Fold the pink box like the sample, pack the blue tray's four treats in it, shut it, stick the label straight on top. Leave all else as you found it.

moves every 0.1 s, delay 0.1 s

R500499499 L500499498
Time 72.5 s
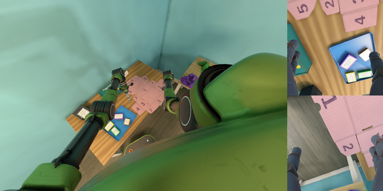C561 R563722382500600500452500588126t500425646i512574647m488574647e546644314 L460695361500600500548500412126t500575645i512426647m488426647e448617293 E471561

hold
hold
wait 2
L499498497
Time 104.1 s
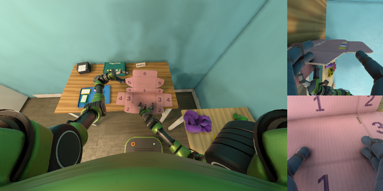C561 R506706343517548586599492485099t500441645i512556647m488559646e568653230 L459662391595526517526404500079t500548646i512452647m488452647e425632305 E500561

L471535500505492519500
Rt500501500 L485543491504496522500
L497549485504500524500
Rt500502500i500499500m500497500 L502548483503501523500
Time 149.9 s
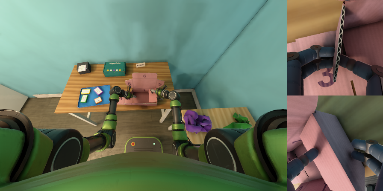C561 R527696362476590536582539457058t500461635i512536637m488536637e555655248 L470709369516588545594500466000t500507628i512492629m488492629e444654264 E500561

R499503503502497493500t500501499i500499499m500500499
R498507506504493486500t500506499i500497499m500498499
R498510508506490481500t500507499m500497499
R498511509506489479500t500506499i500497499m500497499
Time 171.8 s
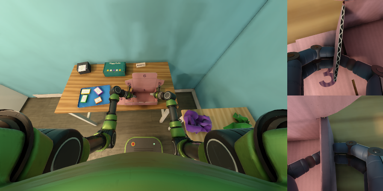C561 R532706373500579561600499501007t500479627i512503629m488503629e554655253 L470709369516588545594500466000t500507628i512492629m488492629e444654264 E500561

hold
hold
R502500499
R503500498
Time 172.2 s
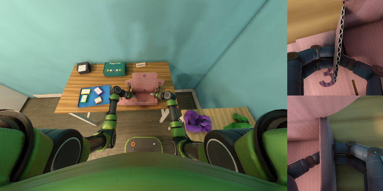C561 R532706373500579561600499502007t500479627i512503629m488503629e554655253 L470709369516588545594500466000t500507628i512492629m488492629e444654264 E500561

R504502499
R503503500
R502505500
R502506501t500512494i500492495
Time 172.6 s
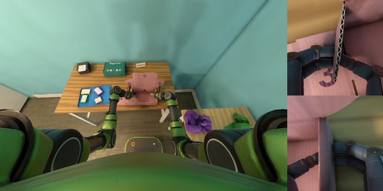C561 R533706373499579562600500502006t500479627i512502628m488502629e554655253 L470709369516588545594500466000t500507628i512492629m488492629e444654264 E500561

R502508501
R502510501
R502511501
R501512502
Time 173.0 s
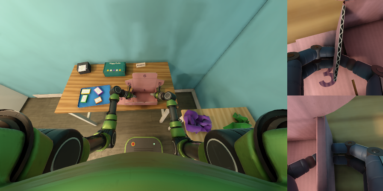C561 R533707373499578562600500502004t500480626i512502627m488501627e554655253 L470709369516588545594500466000t500507628i512492629m488492629e444654265 E500561

hold
Rt500512495i500493497m500492497
R501511501
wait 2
R502512501
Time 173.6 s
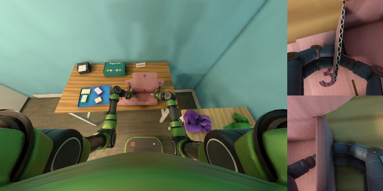C561 R533707374499578562600500501004t500481625i512502627m488502628e554655254 L470709370516588545594500466000t500507628i512492629m488492629e444653265 E500561

R502514501499501499500
R502515501
R502516501
R502516501
Rt500508497i500494498m500493497
R500516501t500503499i500498499m500498499
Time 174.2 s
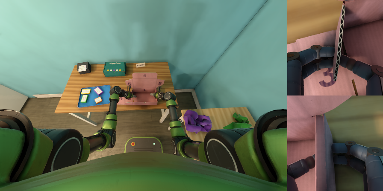C561 R533708374499579562600500501004t500481625i512502627m488502628e554655255 L470709370516588545594500466000t500507628i512492629m488492629e444654265 E500561

R499516501t500499500i500501500m500501500
R498516501t500498500i500502500m500502500
R498515502t500498500i500503500m500503500
R497514502
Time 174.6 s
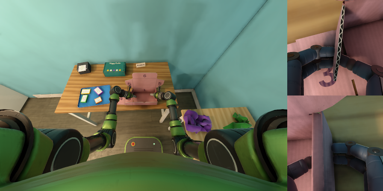C561 R532709374498580560600501502008t500478626i512503628m488503628e554655256 L470709369516588545594500466000t500507628i512492629m488492629e444654265 E500561

R497514502
hold
hold
hold
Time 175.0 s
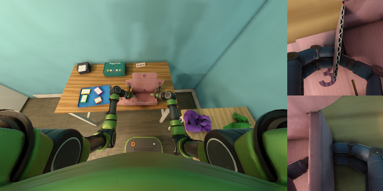C561 R532710374496581559600503503011t500477626i512505628m488505628e554655256 L470709370516588545594500466000t500507628i512492629m488492629e444654265 E500561

Rt500502499
hold
hold
R498507500501503497500
R500503498498503496500m500501502
